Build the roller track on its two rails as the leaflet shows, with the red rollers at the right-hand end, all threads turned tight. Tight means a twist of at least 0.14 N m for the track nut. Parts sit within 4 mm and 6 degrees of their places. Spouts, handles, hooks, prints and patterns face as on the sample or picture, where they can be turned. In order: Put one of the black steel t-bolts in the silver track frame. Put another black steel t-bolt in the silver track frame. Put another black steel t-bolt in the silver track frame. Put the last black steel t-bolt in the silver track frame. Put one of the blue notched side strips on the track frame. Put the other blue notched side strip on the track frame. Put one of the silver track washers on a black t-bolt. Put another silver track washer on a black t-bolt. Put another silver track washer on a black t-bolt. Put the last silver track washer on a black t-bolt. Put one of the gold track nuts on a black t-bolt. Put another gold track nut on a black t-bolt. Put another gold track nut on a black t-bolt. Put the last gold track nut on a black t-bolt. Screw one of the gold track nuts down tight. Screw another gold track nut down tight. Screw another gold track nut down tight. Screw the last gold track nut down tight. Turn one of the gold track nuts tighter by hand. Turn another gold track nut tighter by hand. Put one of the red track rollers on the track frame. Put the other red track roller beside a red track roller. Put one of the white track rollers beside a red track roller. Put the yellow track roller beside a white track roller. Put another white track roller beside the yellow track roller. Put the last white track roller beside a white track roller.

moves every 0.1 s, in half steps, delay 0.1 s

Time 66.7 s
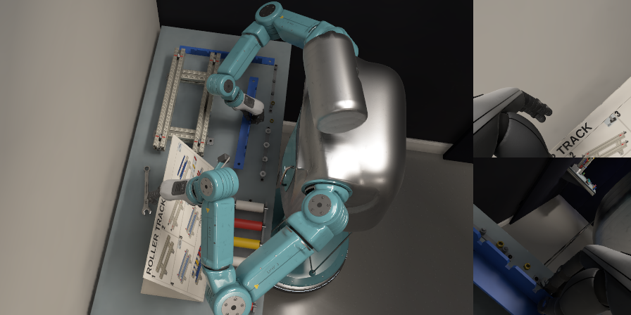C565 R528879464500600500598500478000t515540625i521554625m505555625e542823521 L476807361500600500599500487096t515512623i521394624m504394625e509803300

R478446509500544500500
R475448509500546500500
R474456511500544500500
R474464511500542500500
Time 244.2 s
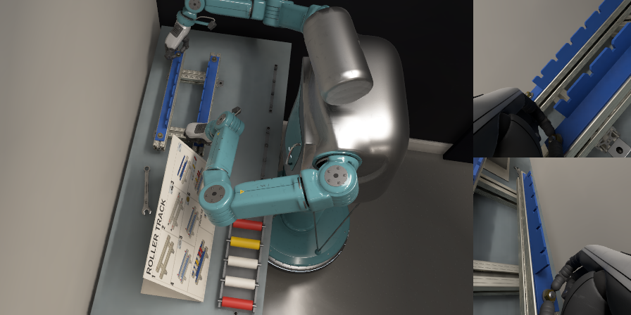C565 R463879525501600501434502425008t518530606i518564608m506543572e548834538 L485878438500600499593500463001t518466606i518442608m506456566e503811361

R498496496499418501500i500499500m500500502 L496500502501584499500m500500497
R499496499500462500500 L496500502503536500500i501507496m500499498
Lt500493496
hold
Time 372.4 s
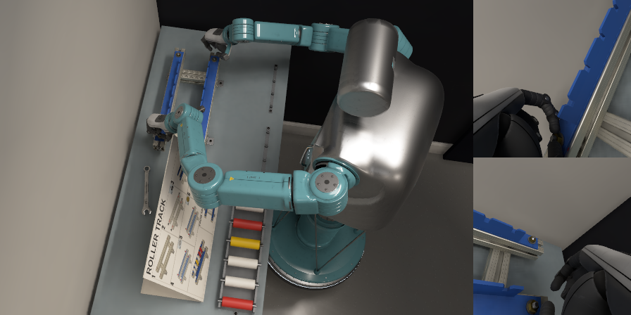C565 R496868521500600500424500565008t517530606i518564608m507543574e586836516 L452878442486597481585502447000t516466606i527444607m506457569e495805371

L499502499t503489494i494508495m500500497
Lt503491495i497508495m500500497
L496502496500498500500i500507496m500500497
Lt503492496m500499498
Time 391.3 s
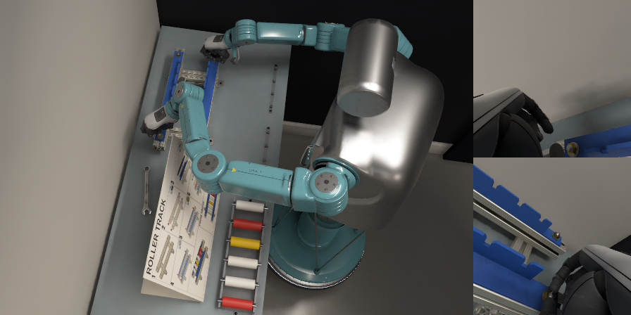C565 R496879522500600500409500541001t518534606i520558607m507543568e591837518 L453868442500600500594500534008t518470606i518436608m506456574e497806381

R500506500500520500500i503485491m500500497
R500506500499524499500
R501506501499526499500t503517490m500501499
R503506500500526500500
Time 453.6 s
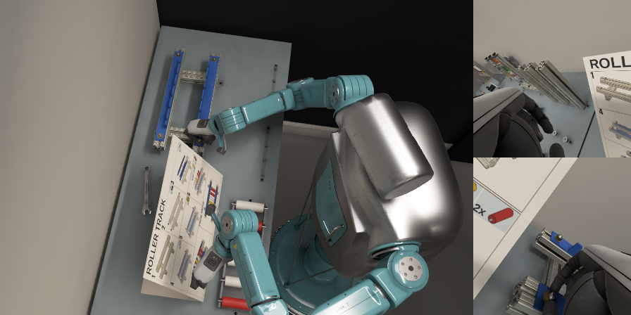C565 R485878439500600500407500536006t515532606i518561607m507545564e568848469 L496831320500600500559500581008t518470606i518436608m506456574e541779274

Rt502499500m500499506
Rt502500500i499501500
Rt502500500m499500506
R500498500m499500505
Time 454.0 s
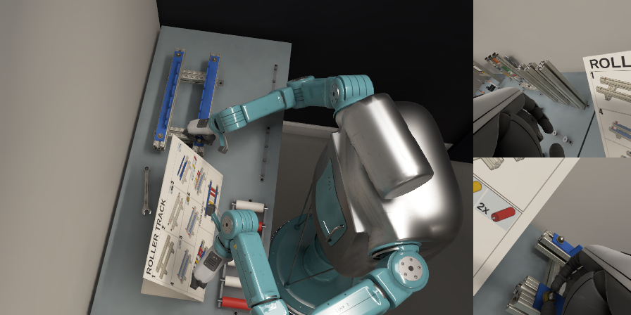C565 R485878439500600500406500533008t516530606i518563607m507544569e568848471 L496831320500600500559500581008t518470606i518436608m506456574e541779274

R500480500
R500460500m500500502
R499454501
R499458501
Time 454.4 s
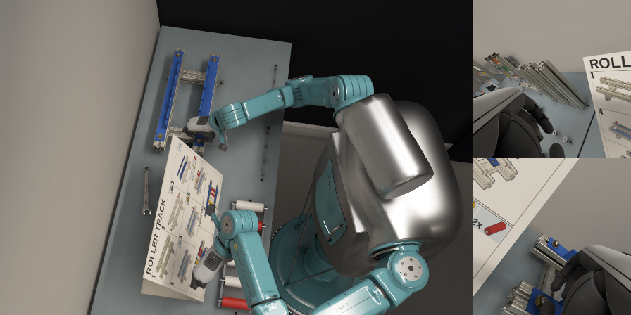C565 R485873439500600500406500533008t517530606i518563608m506543574e567847471 L496831320500600500559500581008t518470606i518436608m506456574e541779274

R500474500
hold
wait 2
Rt500499501i500502502m500500501
Rt501494508i499510511m500499510
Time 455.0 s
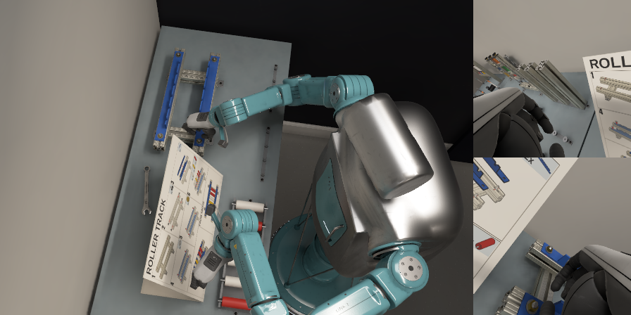C565 R485868439500600500406500533008t517530606i518563608m506543574e564846471 L496831320500600500559500581008t518470606i518436608m506456574e541779274

R500500500t501480517i498524517m499512533
Rt501466516i501532514m498542547
Rt500468509i504527505m498556539
Rt498477500i503514500m499545517
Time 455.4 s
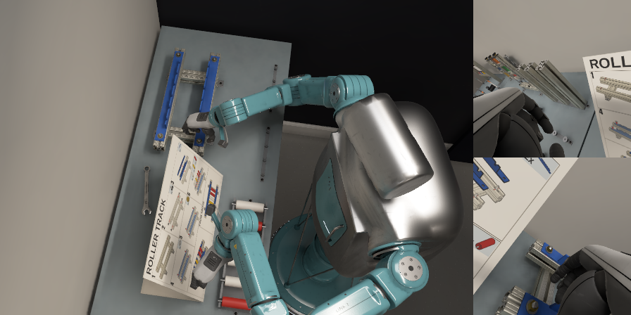C565 R485868439500600500406500533061t518504624i517594626m505566617e564846471 L496831320500600500559500581008t518470606i518436608m506456574e541779274

Rt497489498i503508499m500524502
Ri502505499m500513499
hold
hold
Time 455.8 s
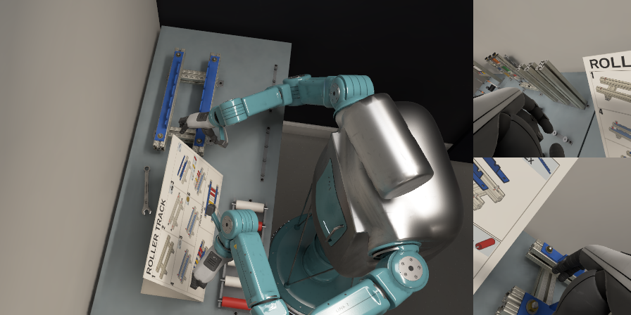C565 R485868439500600500406500533096t515488623i521606624m504604625e564846471 L496831320500600500559500581008t518470606i518436608m506456574e541779274

hold
R503478491500496500500t500505501i500491501m500493500
R504452481500492500500t500511501i500486501m500487500
R506424470501488501500t500513501i500486500m500487500
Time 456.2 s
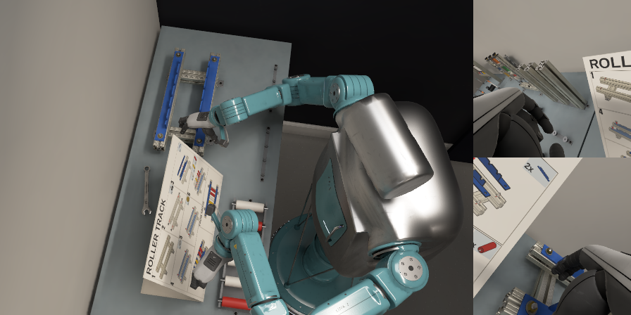C565 R486865438500600500405500531095t515491624i521600625m504602625e564846471 L496831320500600500559500581008t518470606i518436608m506456574e541779274

R510404460501484501500t500513500i500488500m500487500e445476492
R510388454500482500500t500512500i500487500m500488500
R511388450499480501500t500513500i500487500m500488500e420458486
R516414427499472501500t500513500i500489500m500488500e428448496
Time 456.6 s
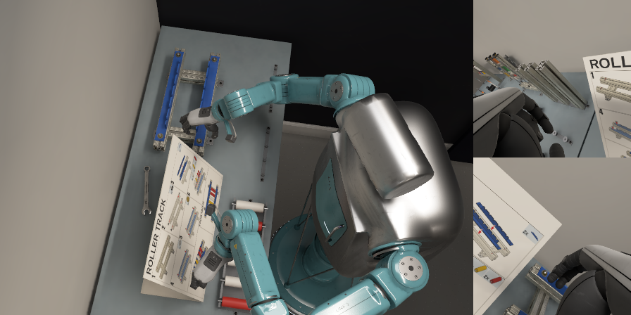C565 R487844430499600500402499520062t515507624i521583625m504585625e553841469 L496831320500600500559500581008t518470606i518436608m506456574e541779274

R521450407500462503500t500511500i500495500m500494500e442446501
R526496393500456503500t500503500i500497500m500495500e461458504
R527534386500454503500t500502500m500497500e478488491
R527550383499454501500i500498500m500499500e492516468
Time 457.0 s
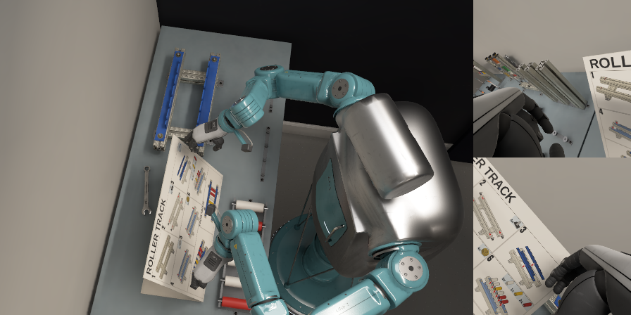C565 R492837410496600501400496492043t516517624i521575625m504576625e540831468 L496831320500600500559500581008t518470606i518436608m506456574e541779274

R528552382496452502500t500509499i500493499m500498500e498528455
R528552382497452503500t500501500i500499500m500500501
R527552383497454503500t500507499i500496500m500497500
R525552382496454504500t500498500i500503500m500499500
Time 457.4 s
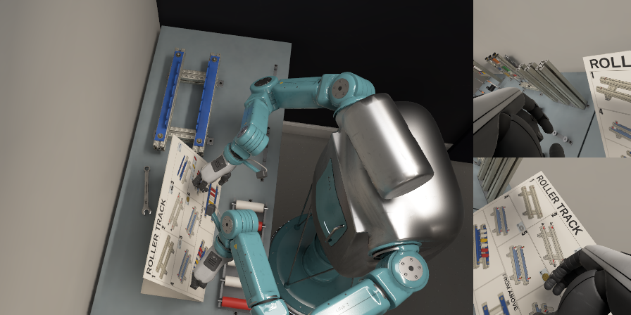C565 R499847385495600499409495459036t516522624i521571625m504574626e538835460 L496831320500600500559500581008t518470606i518436608m506456574e541779274

R527552383494452503500i500503500
R527552383496452502500m500501500
R527552383496454502500
R525552382494454503500
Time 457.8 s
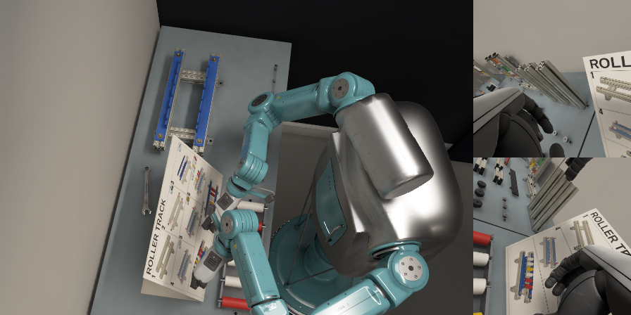C565 R504858360494600495429492430038t515521624i521574625m504574625e538840447 L496831320500600500559500581008t518470606i518436608m506456574e541779274

R527552383494452503500
R527552383494452503500
R524550383496454502500
R525550384494454500500
